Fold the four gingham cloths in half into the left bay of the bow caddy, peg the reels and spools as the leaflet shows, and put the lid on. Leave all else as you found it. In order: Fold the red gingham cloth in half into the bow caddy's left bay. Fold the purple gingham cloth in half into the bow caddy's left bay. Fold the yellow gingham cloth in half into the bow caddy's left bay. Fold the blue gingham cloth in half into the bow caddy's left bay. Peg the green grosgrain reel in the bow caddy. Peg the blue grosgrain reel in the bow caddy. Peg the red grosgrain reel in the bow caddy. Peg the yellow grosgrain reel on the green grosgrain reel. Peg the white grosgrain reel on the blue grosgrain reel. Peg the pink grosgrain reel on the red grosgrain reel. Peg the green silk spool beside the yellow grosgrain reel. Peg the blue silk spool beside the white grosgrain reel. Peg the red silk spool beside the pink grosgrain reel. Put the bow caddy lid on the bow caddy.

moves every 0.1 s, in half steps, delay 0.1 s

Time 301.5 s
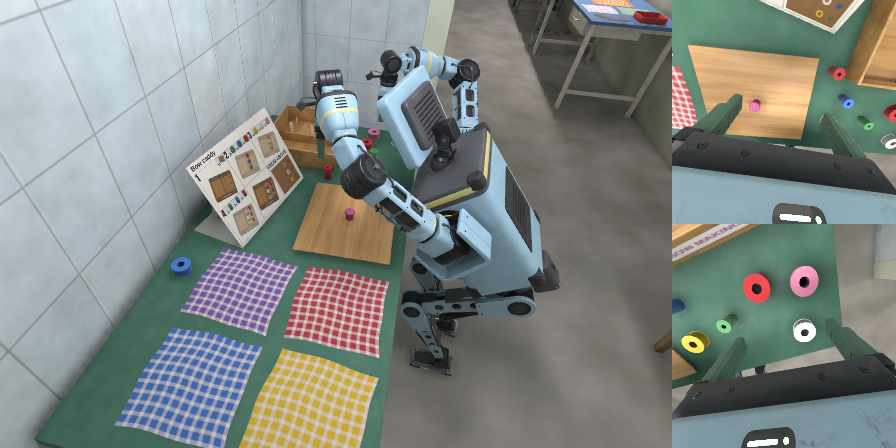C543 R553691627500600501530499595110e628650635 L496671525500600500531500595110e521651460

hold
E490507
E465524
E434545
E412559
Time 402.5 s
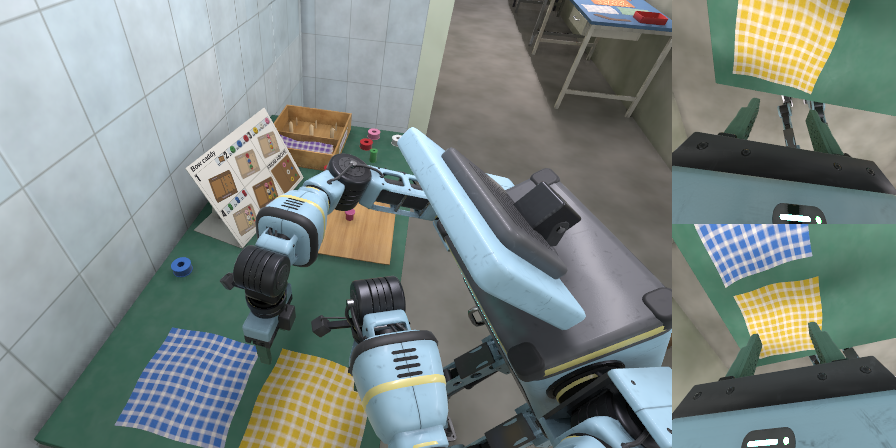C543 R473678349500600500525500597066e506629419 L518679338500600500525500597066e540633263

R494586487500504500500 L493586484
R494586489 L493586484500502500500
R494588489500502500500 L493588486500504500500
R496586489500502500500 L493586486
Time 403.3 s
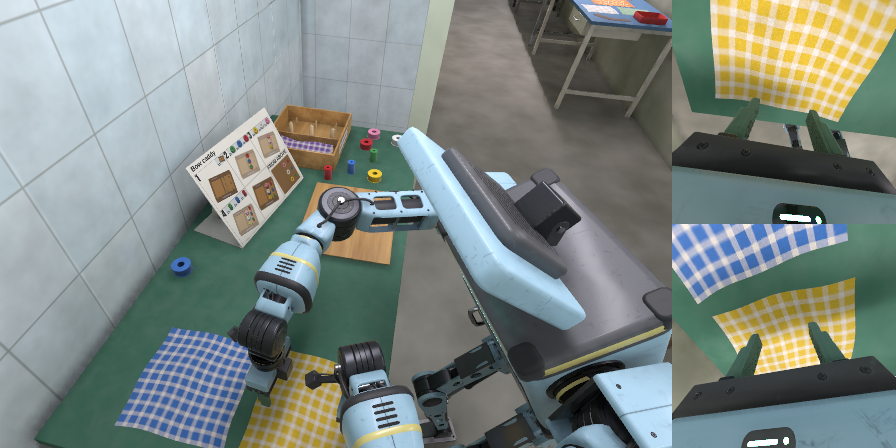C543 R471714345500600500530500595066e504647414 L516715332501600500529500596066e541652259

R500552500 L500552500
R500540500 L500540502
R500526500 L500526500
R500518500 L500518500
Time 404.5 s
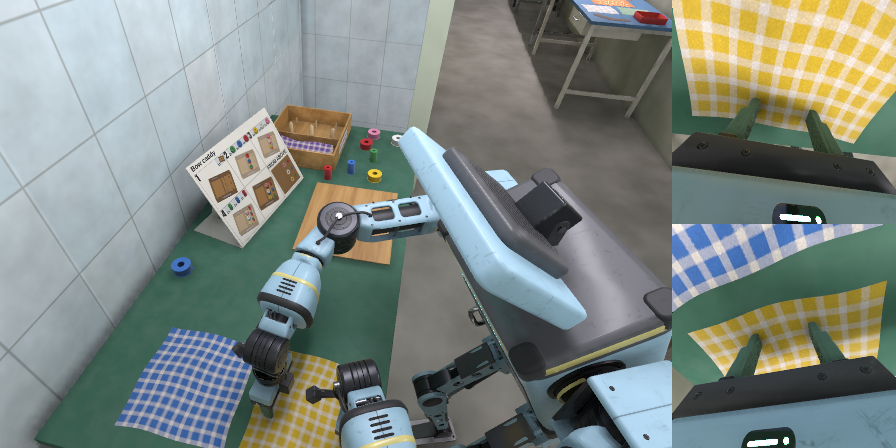C543 R471726345500600501530500595061e504654413 L516727332500600501530499596061e541659260

hold
hold
R500506498500500500497 L498508498500500502497
R500506498500500500508
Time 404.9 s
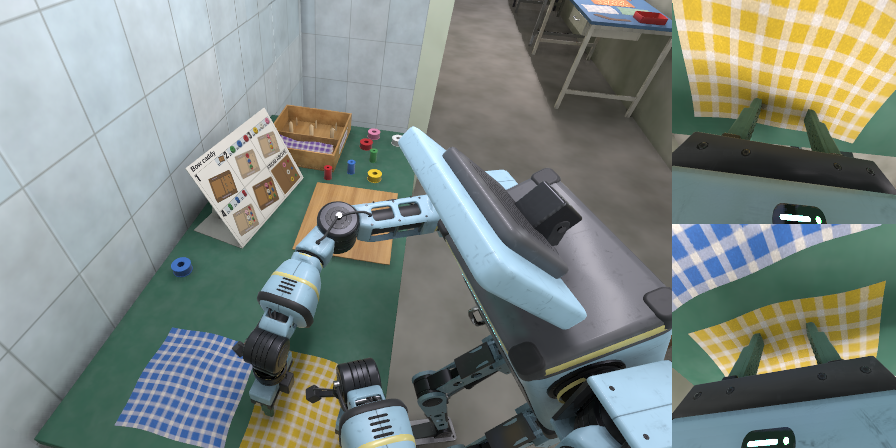C543 R471726345500600501530499595058e504654413 L516727333500600501530499595058e541659260

L499508496
hold
R500506498498498500496 L499508496498500500495
hold
hold
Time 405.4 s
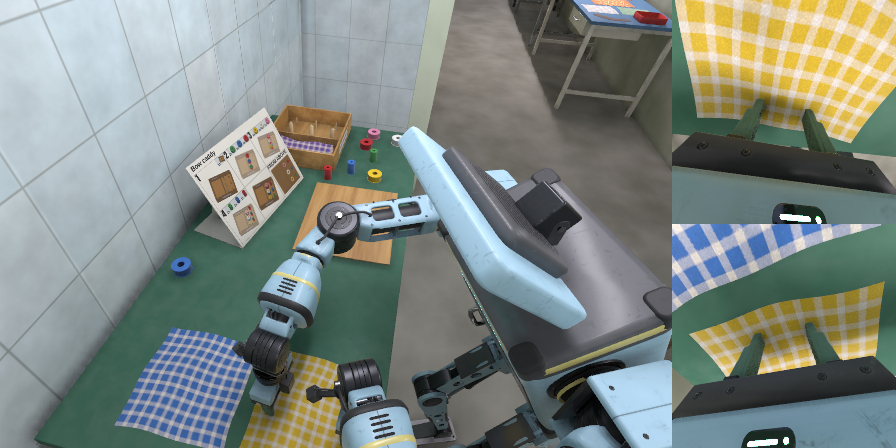C543 R471726345499600501529500596055e504653413 L516727332500600501530499595054e541659260

hold
R499506496498500498496 L499508496498498500497
hold
hold
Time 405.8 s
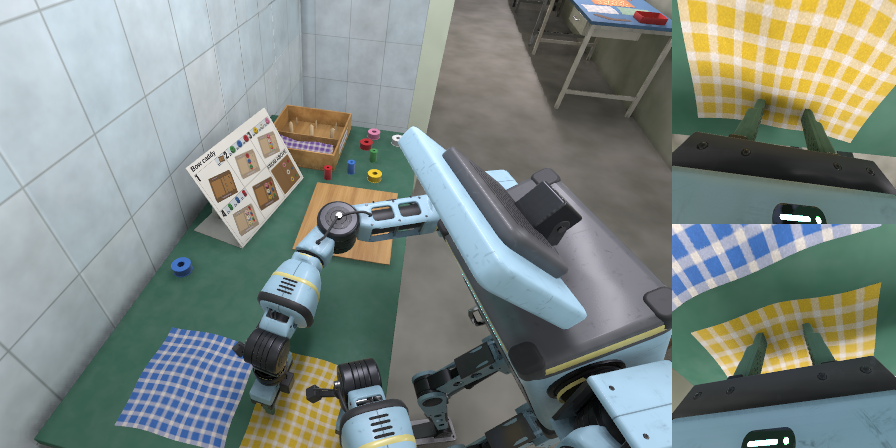C543 R471726345500600501529499596051e504654412 L516727332500600501529499596052e541659260

hold
R500506498500500500496 L499508496498500500495
hold
hold
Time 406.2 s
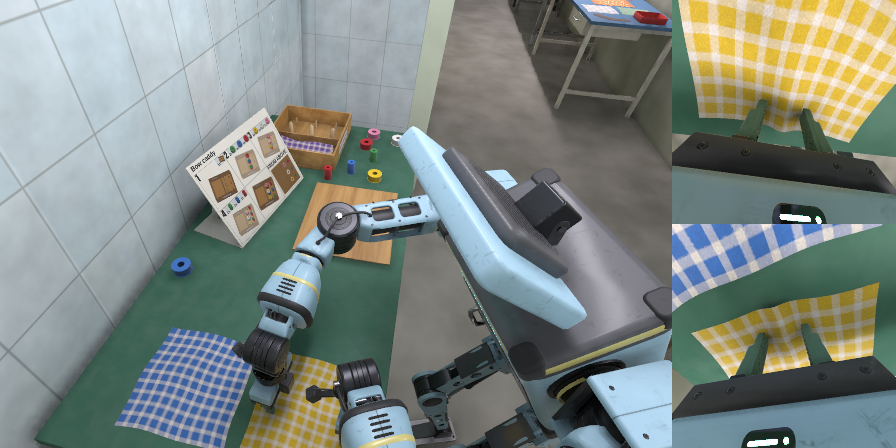C543 R471726345500600501529499596047e504654412 L516727332500600501530499596047e541659260

R500506498498500500500
R500506498498500500497 L499508496500500502496
hold
R500506498500500500495 L498508498498500500496
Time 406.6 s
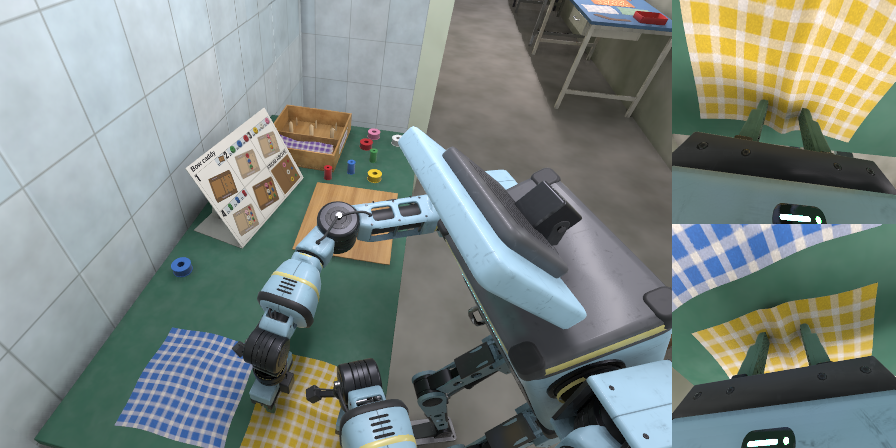C543 R471726345500600500530500596045e504654413 L516727332500600501530499596044e541659259

hold
hold
R500506498498500498497 L499508496500500500496
hold
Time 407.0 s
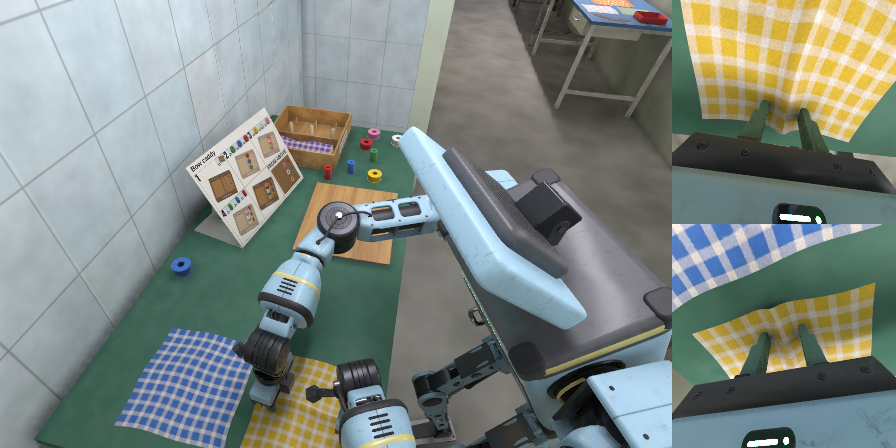C543 R471726345500600501530500595038e504654413 L515727332500600501530499595037e541659260

hold
R500506498500500500496 L500508498498500500497
hold
hold
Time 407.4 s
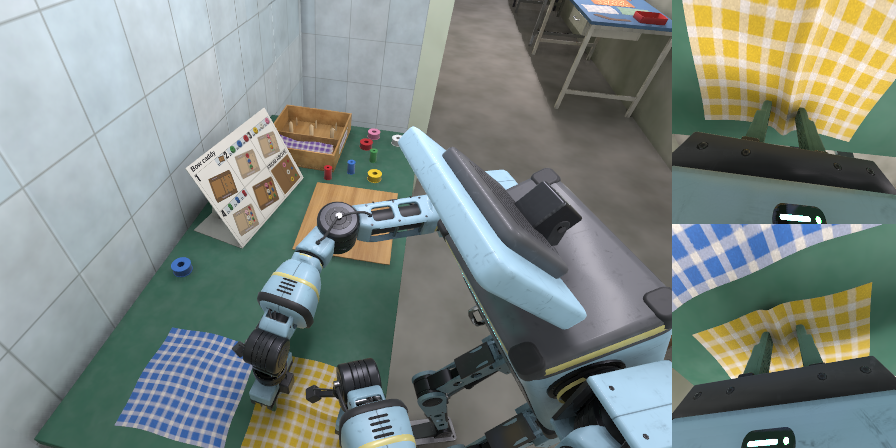C543 R471726345500600501530499595034e504654412 L515727332500600500530500595034e541659260

R500506498498498500496 L500508498500498500495
hold
hold
R500506498500500498496 L501508496498500500497
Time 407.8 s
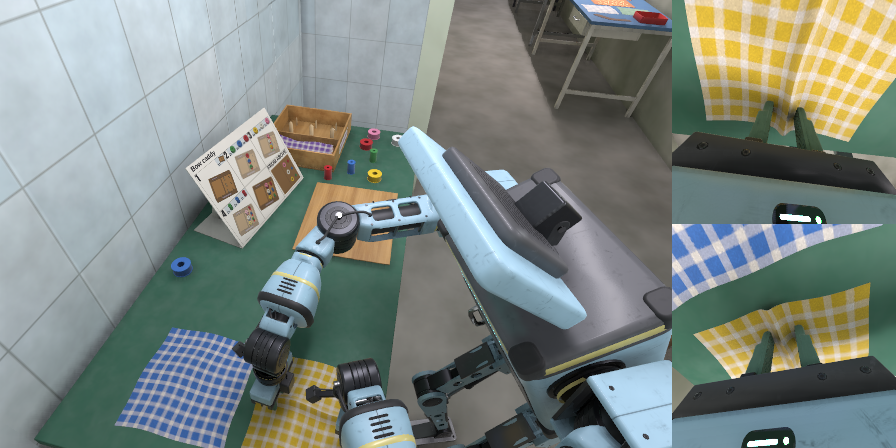C543 R471726345499600500529500596030e504654413 L515727332500600501529499596030e541659260

hold
hold
R500506498498500500497 L499508496500500500495
Le498492502
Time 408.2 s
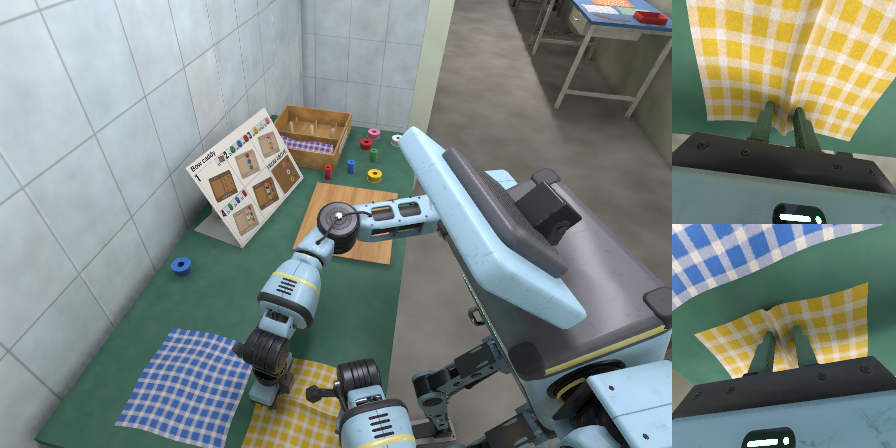C543 R471726345500600500529500596024e504654413 L515727332500600501529499596023e541659260

Re500498500
L500508498
hold
hold
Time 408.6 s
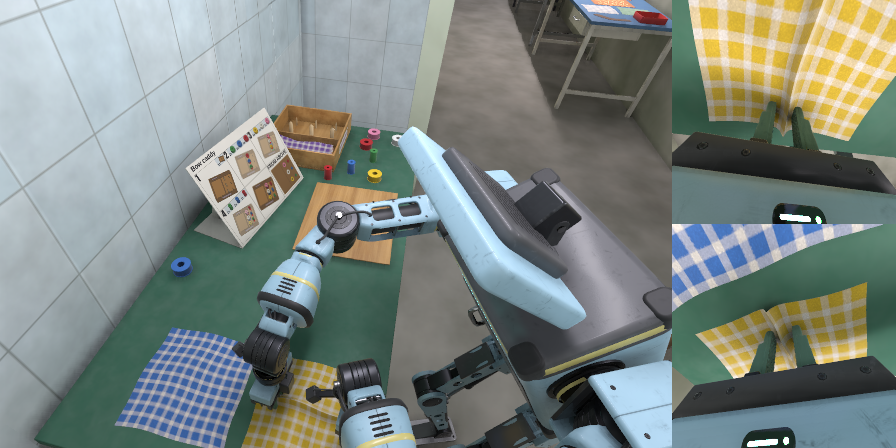C543 R471726345500600500530500596024e504653412 L515727332500600501529499596023e540657260

R500506498500500500495 L500508498498500500497
hold
hold
hold
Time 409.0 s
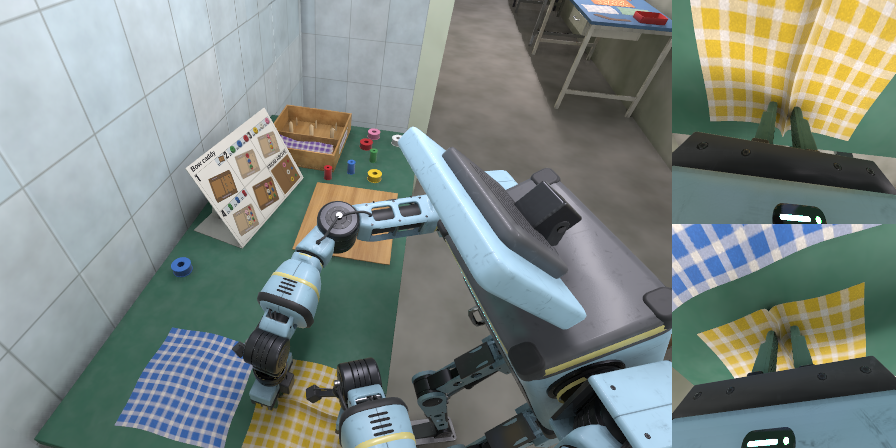C543 R471726345500600500530500596020e504653412 L516727332500600500529500596020e540657260

R500506500498500500497 L499508496500500500495
hold
hold
hold
R498506498500500498496 L501508496498500500497
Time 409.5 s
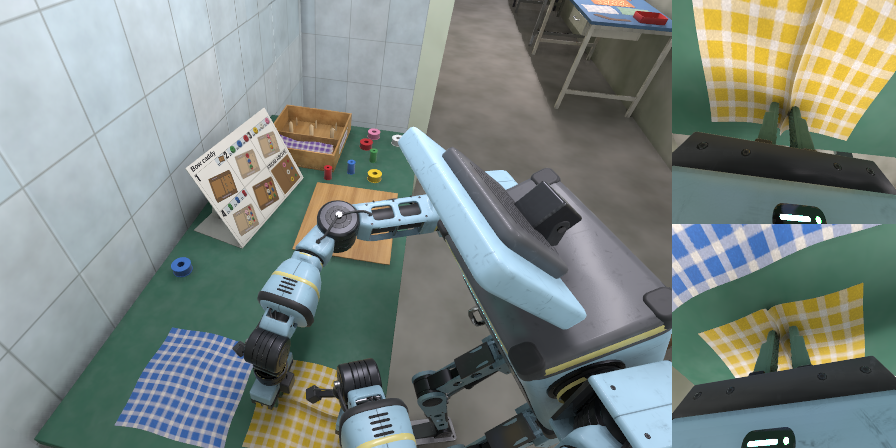C543 R471726345499600500530500596017e504653413 L516727332500600501529499596016e540657260

hold
hold
hold
R498506498500500500497 L500508498500500500496
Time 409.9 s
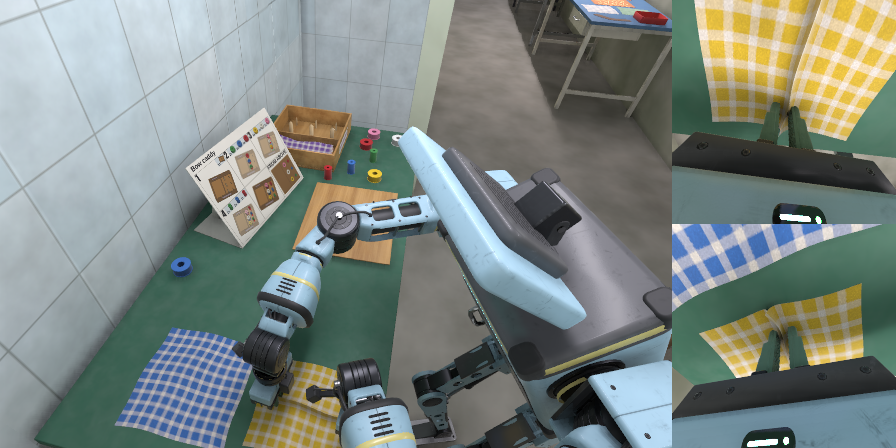C543 R471726345500600500530500595013e504653412 L516727332500600500529500596013e540657260

hold
R500506500
hold
R500506500500500500497 L499508496498500500497
R500506500500500500505
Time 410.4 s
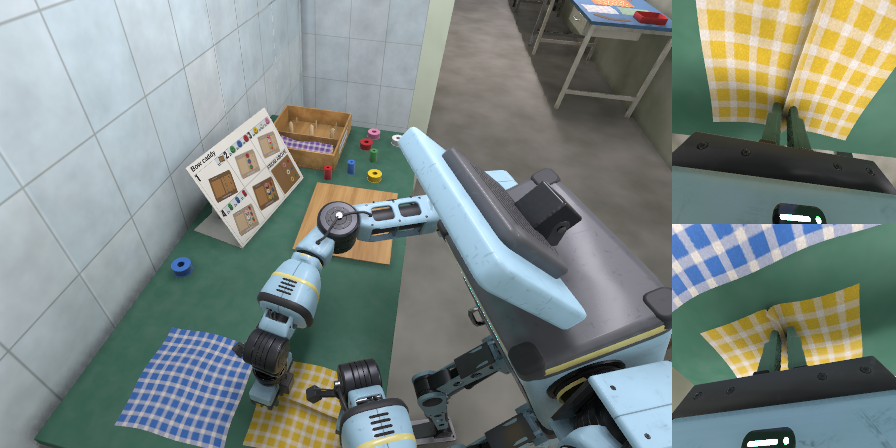C543 R471726345500600500530500595005e504653412 L516727333500600501529499596005e540657260

R500506502500500500503 L499508496498500500503
hold
hold
R500506502500500498497 L499508496500500500497
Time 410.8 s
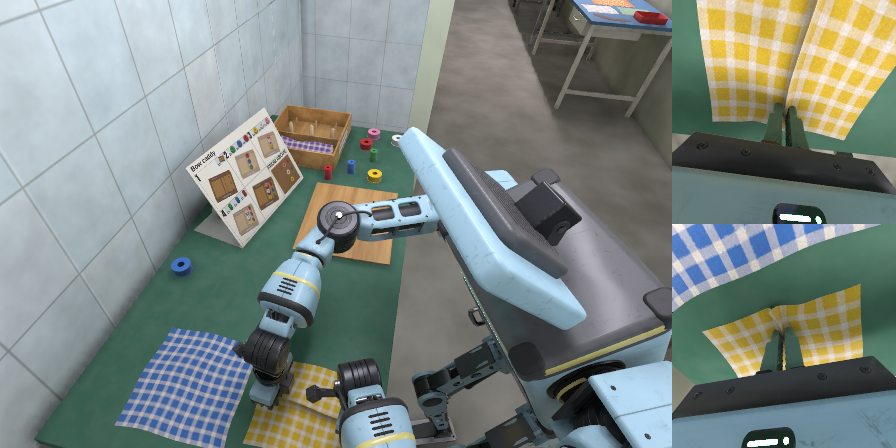C543 R471726345499600500530500595006e504653413 L516727332500600500529500596006e540657260

hold
R500506502500500498505
hold
L499508496498500500505
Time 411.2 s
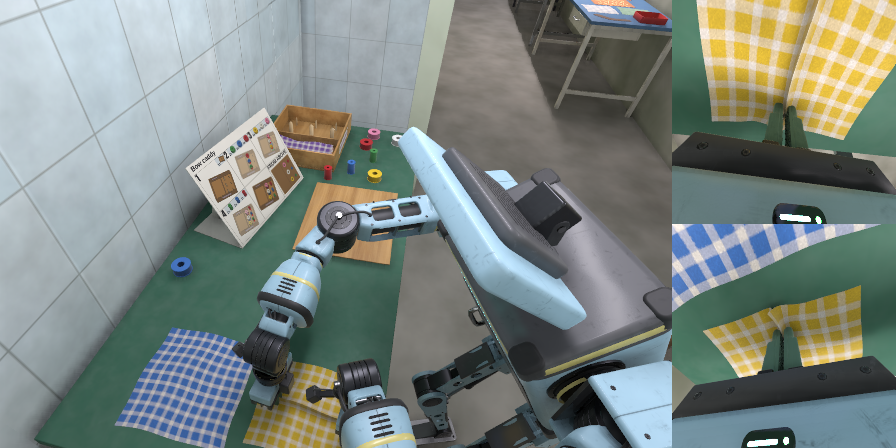C543 R471726345500600499530501596004e504653413 L516727333500600501529499596002e540657260

hold
hold
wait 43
R500506502502500500495 L500508498498500500495
hold
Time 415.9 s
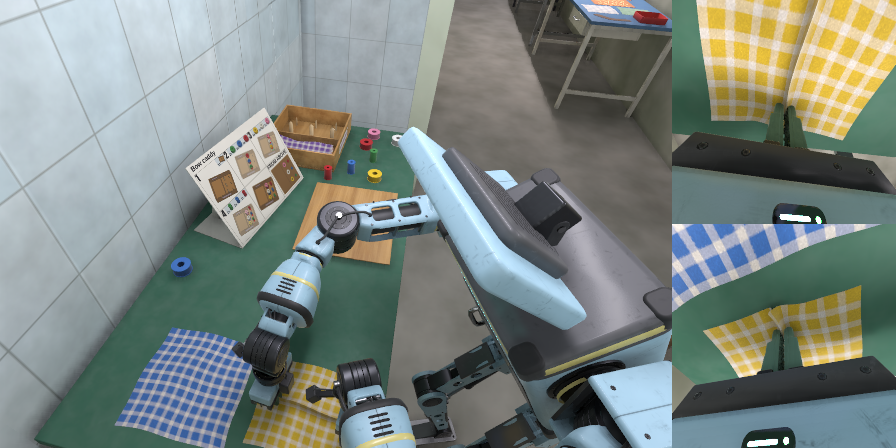C543 R471726345500600500530500596004e504653412 L516727332500600500529500596002e540657260

hold
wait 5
R500500502 L499502496
R500494502 L499494496
R500482500 L500482498
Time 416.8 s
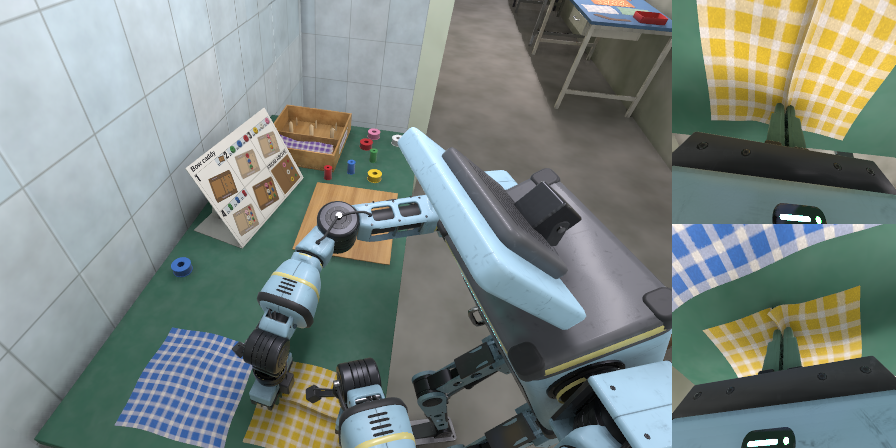C543 R471726345500600500530500596002e504653413 L515727332500600500529500596002e540657260

R500472500 L502472500
R500468500 L500468500
R500468500 L500468500
R500462500e501472504 L500464500
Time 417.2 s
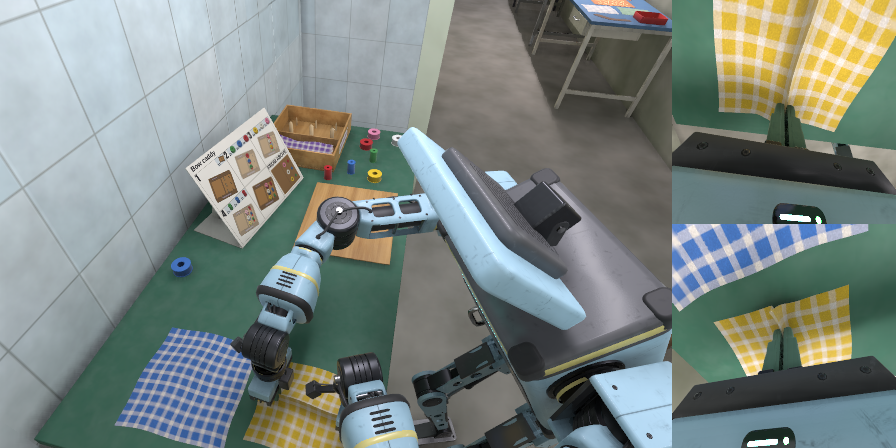C543 R471719345500600500530500595002e504650413 L515720332500600500529500596002e540654259

R500456500 L500456500
R500452500 L500450500
R500448500 L502448500
R498444502 L502446500
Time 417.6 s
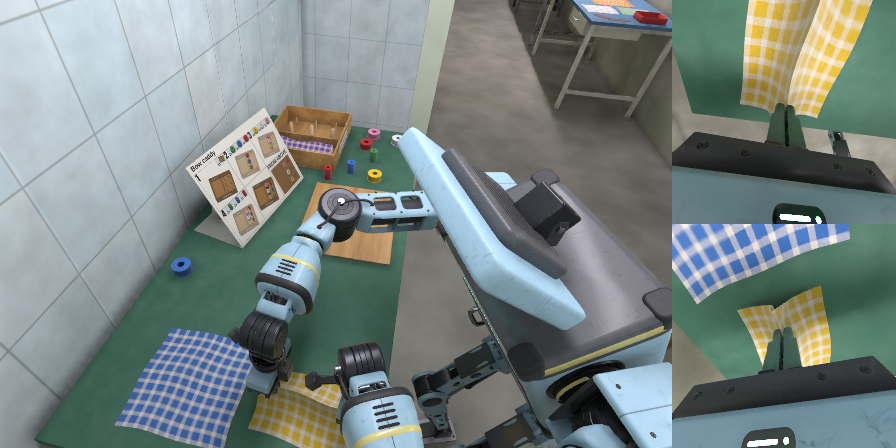C543 R471708345500600500530500595002e504643414 L516710332500600500529500596002e541649259

R500444500 L500444500
R498446498 L500446502
R498448498500498500500e504470499 L499448504
R499454496498494500500e504472499 L500456508498496500500
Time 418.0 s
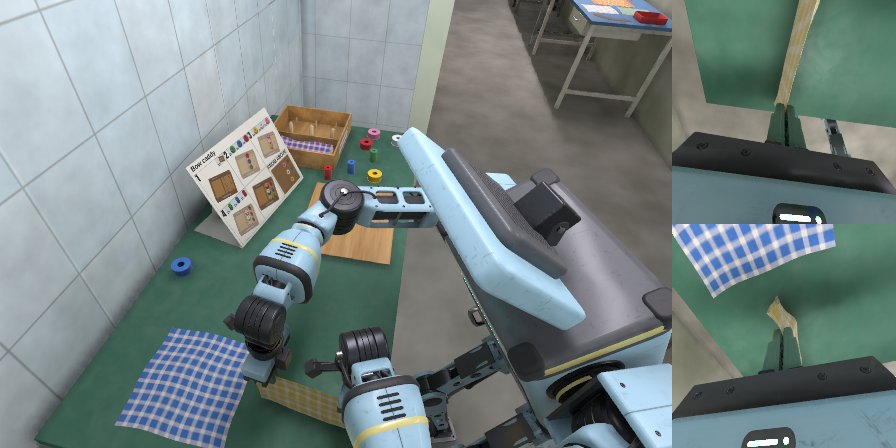C543 R471696345500600500529500596002e505637414 L515698332500600500529500596002e541643259

R500462492494492499500 L500462512496490501500
R500472492492488500500 L497472514492486500500
R500480492490482500500 L497478514490484498500
R498480491488480500500 L497480514488482500500
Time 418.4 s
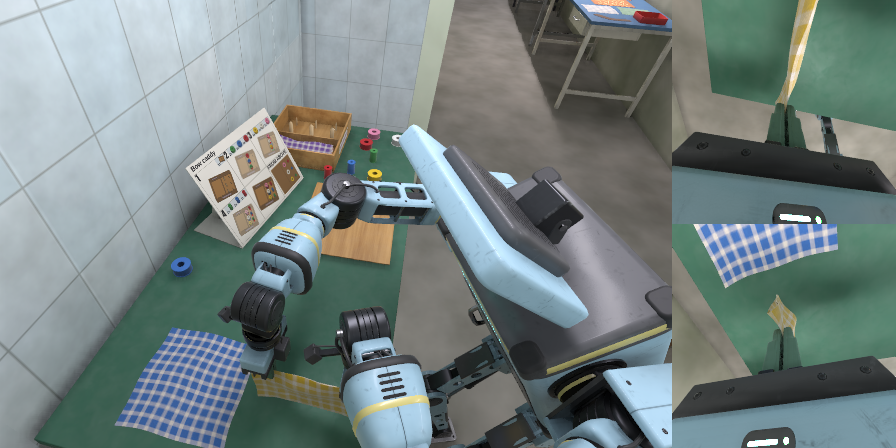C543 R471689343500600495520505598002e505635415 L515691335501600494520506598002e539637264

R498482489488480500500 L499482516488480500500
R500482490488482500500 L498482518488480500500
R500482490488482500500 L498482518490480500500
R500482490488480500500 L498482518490480500500
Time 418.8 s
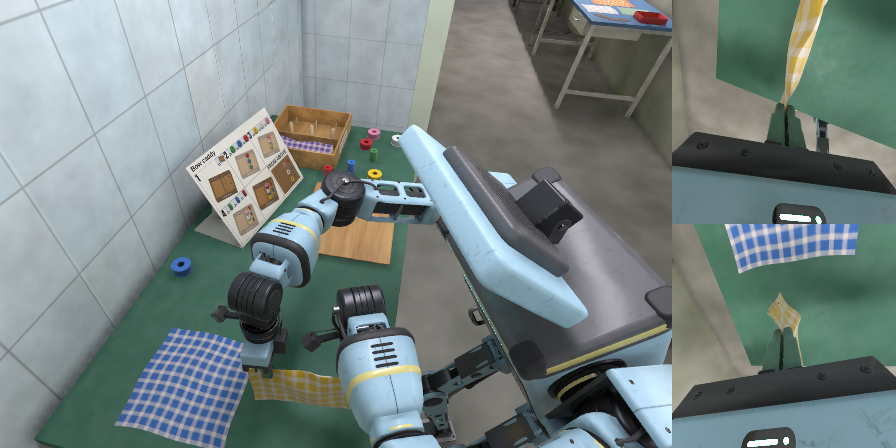C543 R471685341502599486506514599002e505635417 L515687339502599486505514599002e536633272

R500482488488480500500 L498482518488480500500
R500482488488482500500 L498482518488482500500e493470544
R500482490488482500500e499498506 L498480518490482500500e500458541
R500480490487480502500 L500480518490480500500e502458541
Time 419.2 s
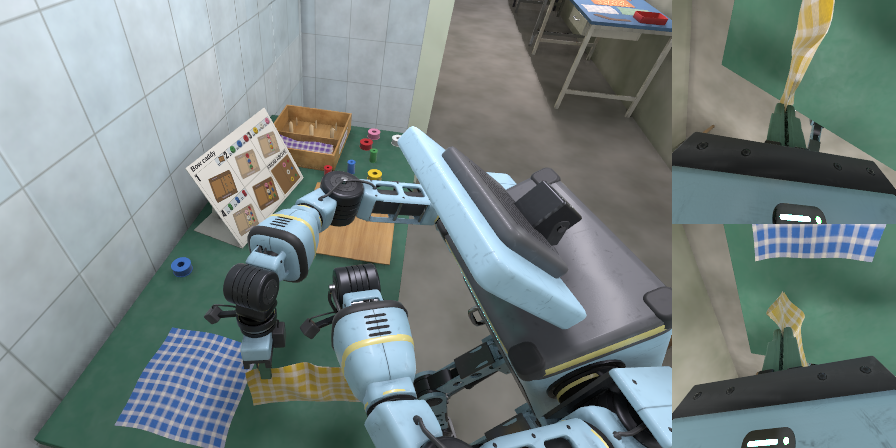C543 R471682338506597478491523597002e504636418 L514683343506597477491523597002e534627281

R500478488487480502500 L500480520488480500500e501462545
R500484490488482500500 L500484518488482500500e502468543
R500482490488482500500 L498482518490482500500e506464542
R500482490490482500500 L498482518490482500500e504474542
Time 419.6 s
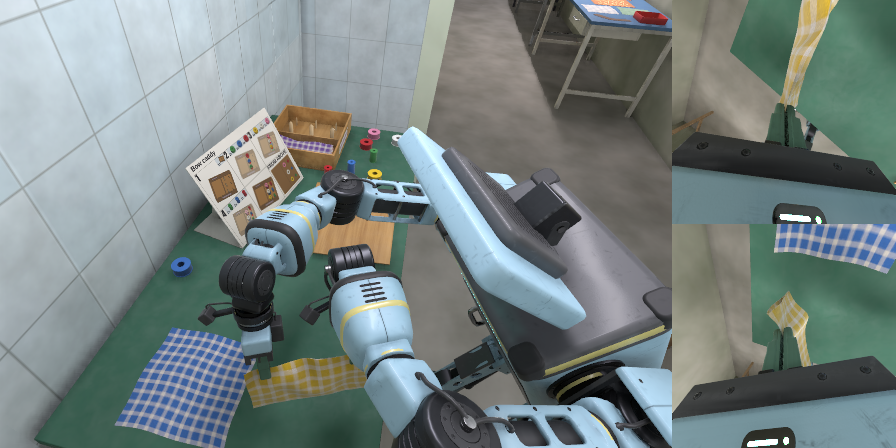C543 R471677336509595470477532592002e504636419 L514679347509595470477532592002e535618291

R502484490490484500500 L499484516490484500500e501486535
R502488492492488500500 L500488512492488500500
R499492496494490499500 L500490510494490499500
hold
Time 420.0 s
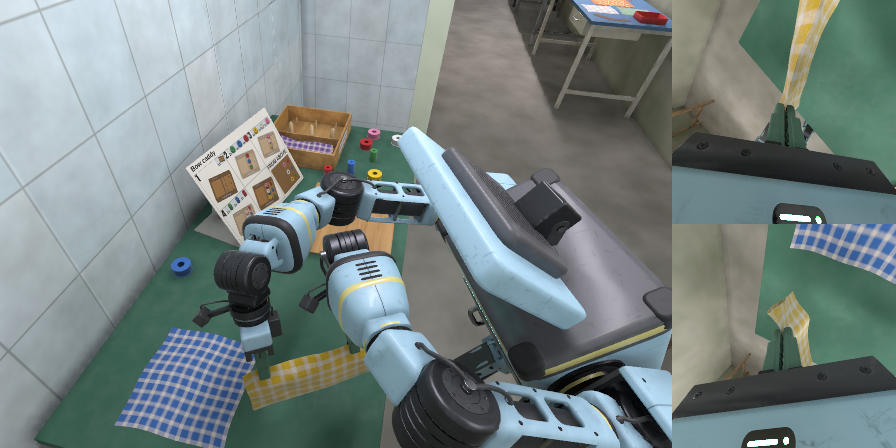C543 R471674334513593465468537587002e504637418 L514676350513593465468537587002e535616297

R500498498
hold
hold
hold
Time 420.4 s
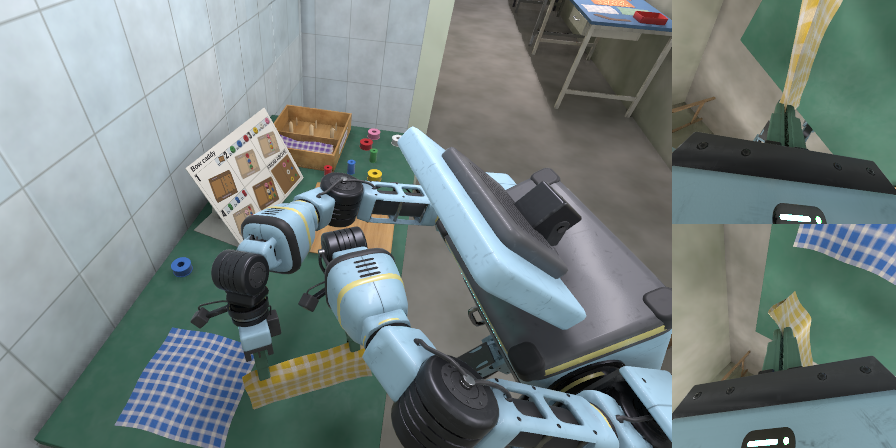C543 R472674334513593465468537587002e504637418 L514675350513593465468538587002e535616297

B500499499
B500497499
B500495498
B500493496
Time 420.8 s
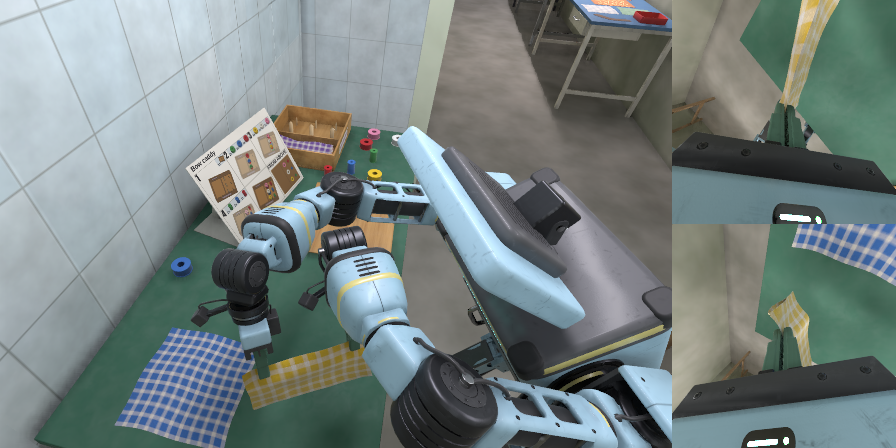C543 R471674335513593465468537587002e504637419 L514675351513593465468538587002e535616299

B500491495
B500488494
B500486493
B499485492
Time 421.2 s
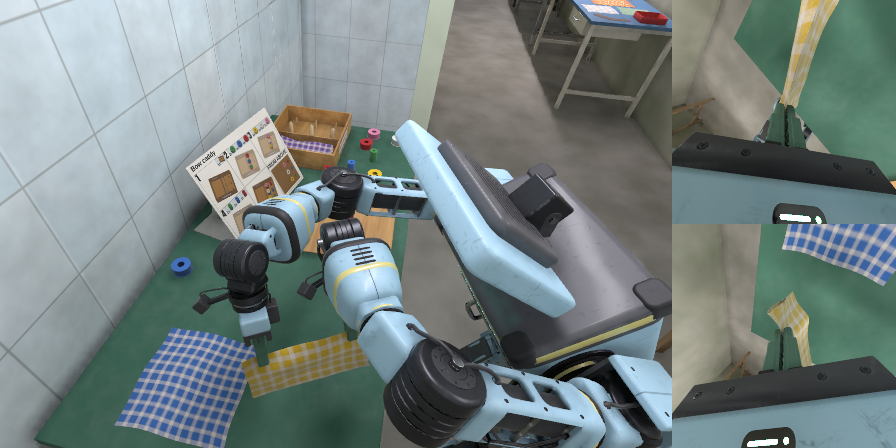C543 R470674343513593465470537588002e504636426 L513675358513593465470538588002e532616305

B499483491
B499481490
B500479489
B500477488
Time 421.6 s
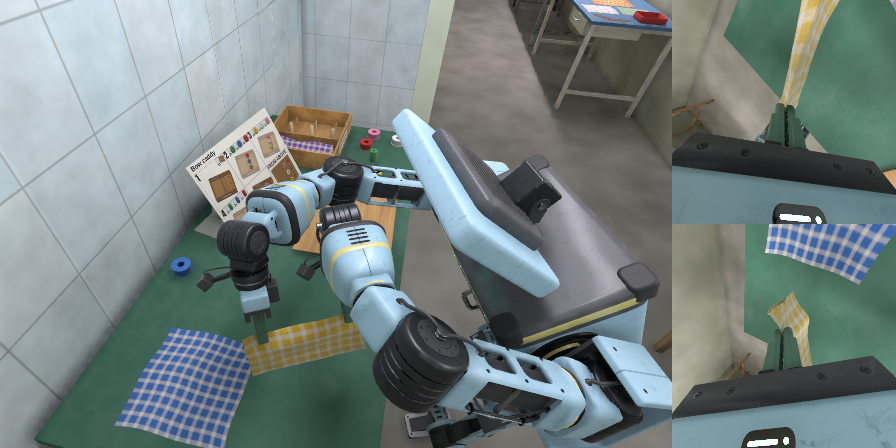C543 R468674356511593465472537589002e505637438 L511675369512593464472538588002e529616316

B499475487
B499474486
B499472485
B499471485
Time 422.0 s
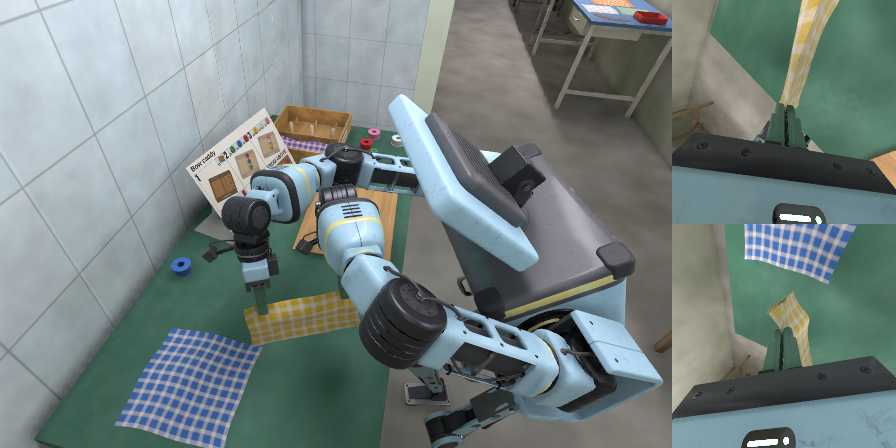C543 R465674373510593464476537590002e506637454 L509675385510593464476538590002e525616331

B499469484
B499468483
B499467482
B499466482
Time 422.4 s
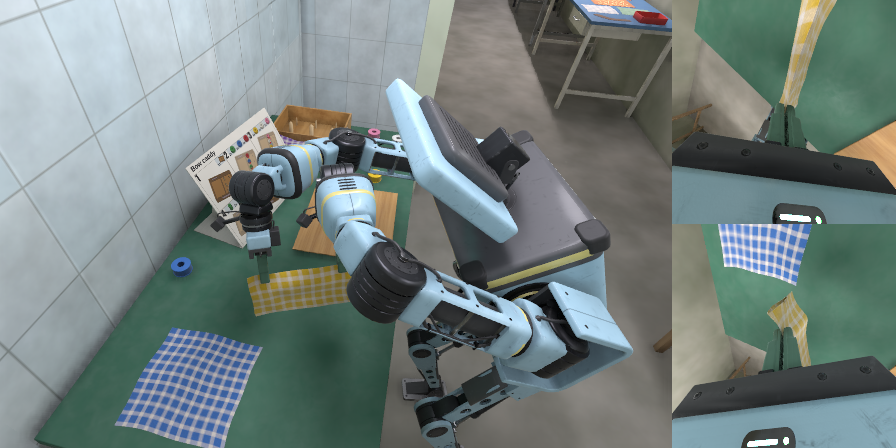C543 R464674395508593464481537591002e508637473 L508675405508593463481538591002e521616350

B499465482
B499463481
B499462480
B499462480
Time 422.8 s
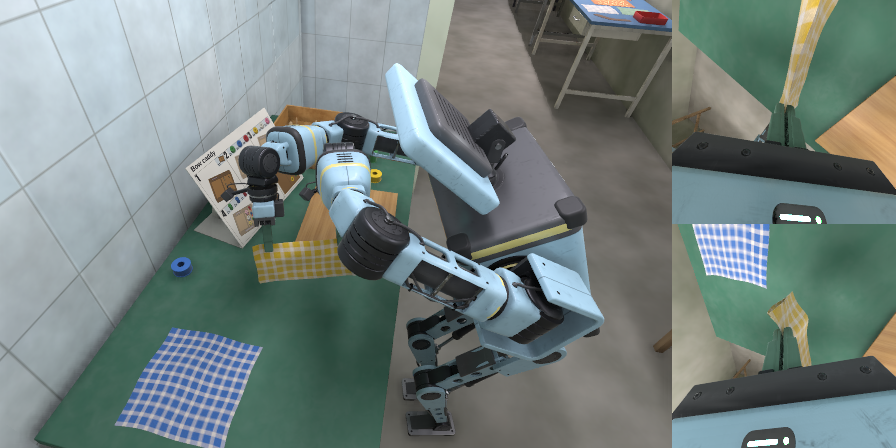C543 R463674420506593463486537592002e512637495 L508675427506593463486538592002e518616371

B499462480
B498461480
B498461479
B499460479
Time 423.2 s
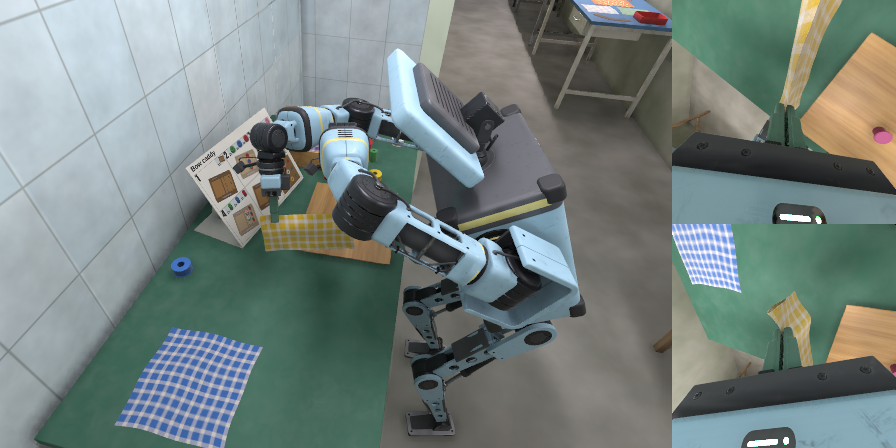C543 R464674446504593463492537592002e518637519 L509675450504593463492538592002e515616394

B499460479
B499460479
B498460479
B498460479
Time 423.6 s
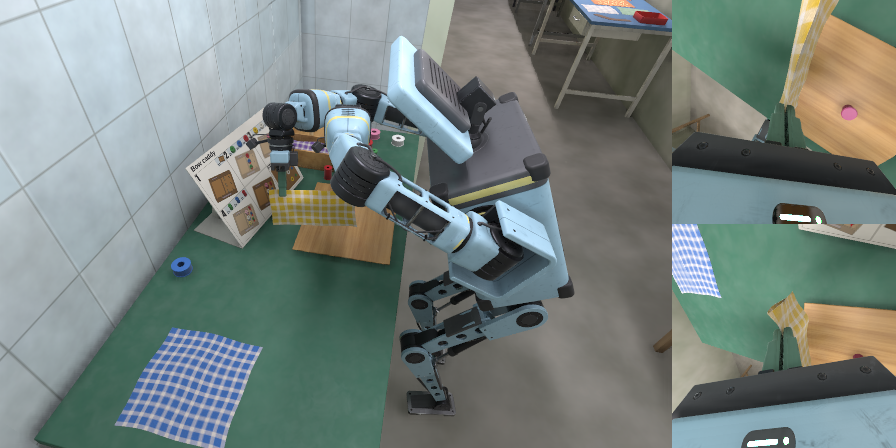C543 R466674474501593463498537593002e525637542 L512675475501593462498538593002e515616418

B499460479
B499461479
B499461480
B499462480
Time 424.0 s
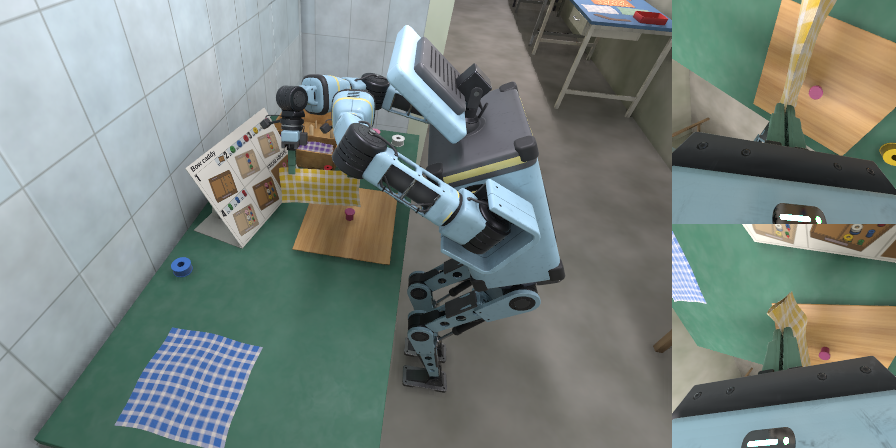C543 R471674500499593463504537593002e533637565 L516675498499593462504538593002e515616442

B499463480
B498464481
B498464482
B499465482
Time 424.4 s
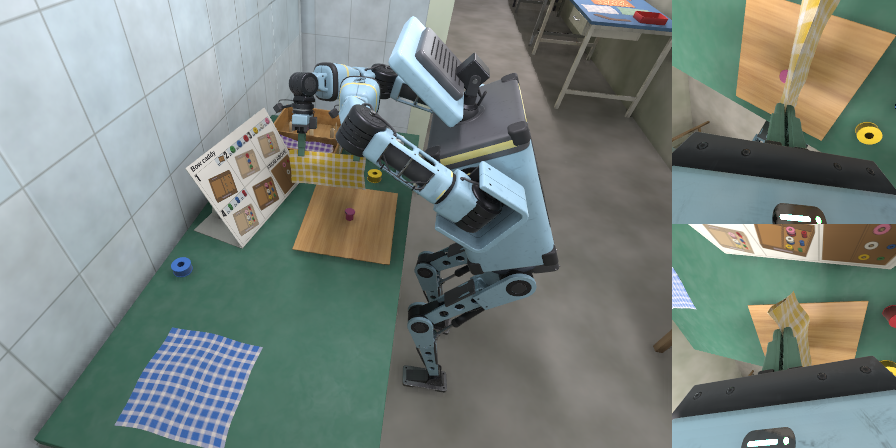C543 R476674524497593463509537592002e543637585 L522675520497593462509538592002e517616463

R500500500 B499466482
B499468483
B499469484
B499471484
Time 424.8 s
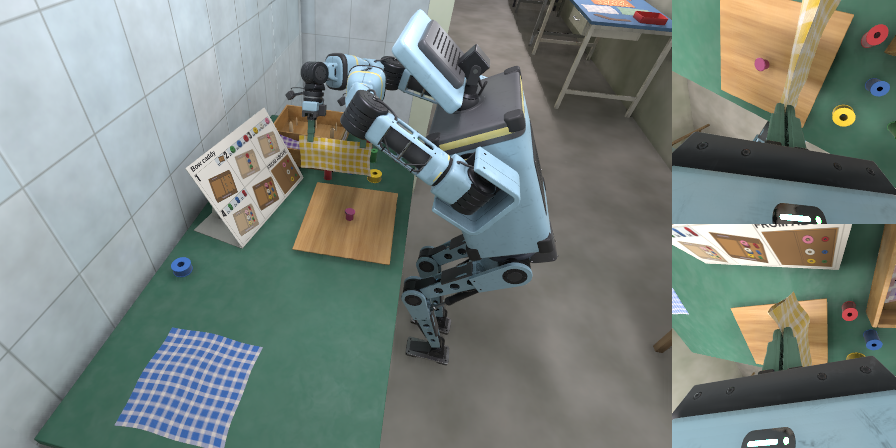C543 R482674546495593463514537592002e552637603 L527675539495593463514538592002e520616483

B499472485
B500474486
B500476487
B499477488
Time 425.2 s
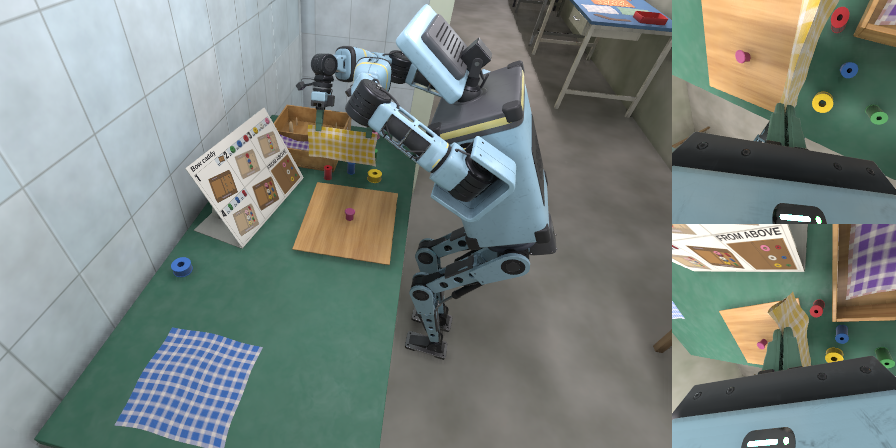C543 R488674563493593463518537591002e560637617 L533675554493593463518538591002e523616499

B499479489
B500480490
B500482491
B500485492
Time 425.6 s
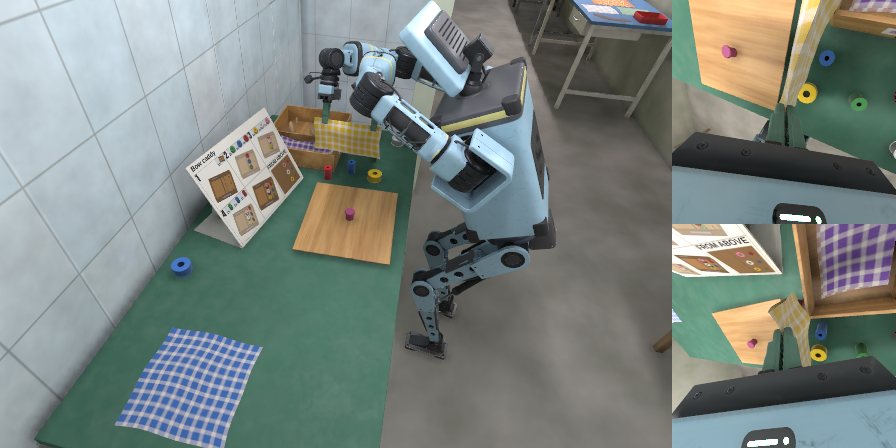C543 R493674576492593463521537590002e567637627 L537675566492593463521538590002e526616510

B500487493
B499489494
B499491495
B500493496
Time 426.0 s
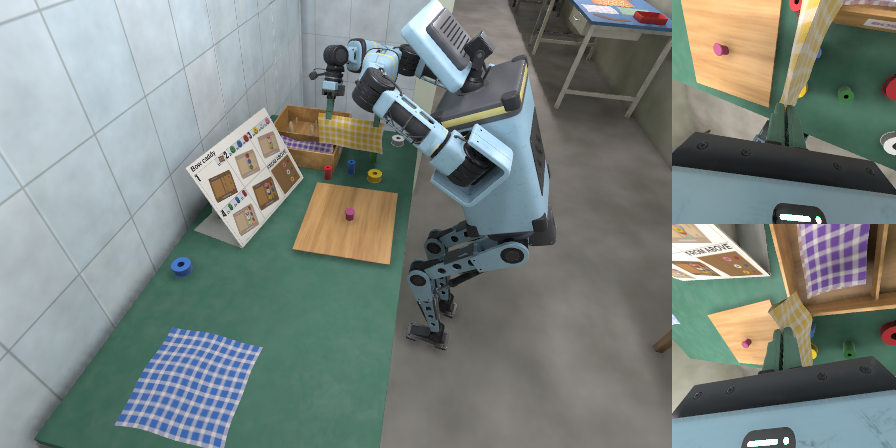C543 R496674583491593464523537590002e571637633 L540675572491593463523538590002e528616517

B500495497
B500497499
B502498500
B511500500
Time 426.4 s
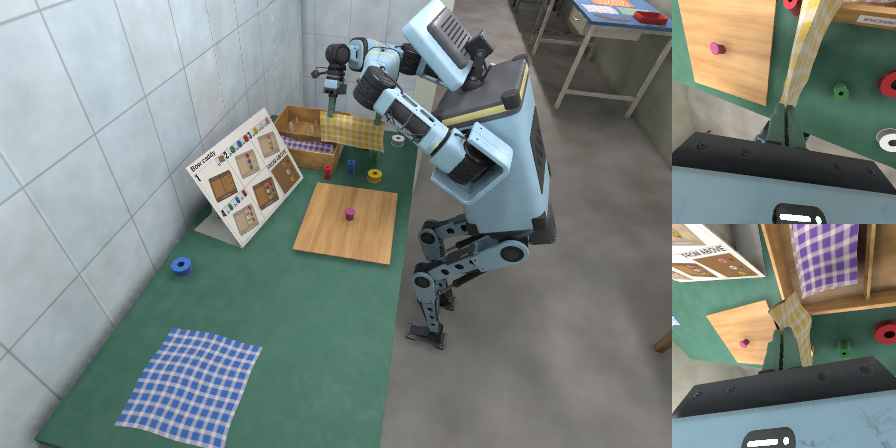C543 R497674585491593464523537590002e572637635 L541675574491593463523538590002e528616519

B525500500
B539500500
B550501500
B556501500
